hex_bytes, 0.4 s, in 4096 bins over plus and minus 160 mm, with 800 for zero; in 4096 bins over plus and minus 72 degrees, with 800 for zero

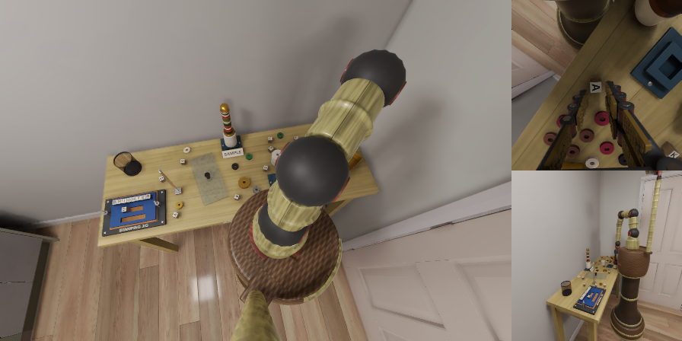R 257 991 385, -1 100 0, -78 -1 62, 29. Camera 1068, 0 90 43, 100 0 0

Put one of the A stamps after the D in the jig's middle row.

80F809812800800800C8A
